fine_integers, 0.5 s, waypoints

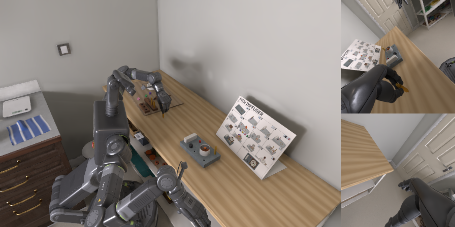R 299 -603 183, 0 0 -100, 70 -72 0, 96, tips 15 -12 123, 21 106 124, 4 106 125, -13 107 122, -28 104 102. L 383 179 139, 0 1 -100, -37 93 1, 3, tips 15 -38 124, 24 -58 126, 6 -53 125, -10 -43 56, -22 -41 51. Base. Camera 90 -1040 1033, 22 78 -59, 96 -28 -1
29933,-60344,18250,29079,11844,16,9600,1498,-1204,12306,2111,10565,12424,397,10633,12532,-1252,10669,12162,-2814,10437,10222,38327,17892,13933,5924,-30820,-148,285,1494,-3804,12422,2394,-5844,12572,574,-5332,12487,-999,-4324,5582,-2176,-4138,5130,0,0,0

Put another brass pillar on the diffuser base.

30001,-60407,18217,29073,11851,45,9600,1492,-1200,12307,2112,10562,12425,393,10631,12533,-1256,10666,12164,-2816,10434,10224,43362,3650,14404,6758,-30696,-46,0,1700,-4762,12098,2195,-4847,12173,576,-5191,12433,-1012,-4353,5557,-2123,-4100,5175,0,1,2
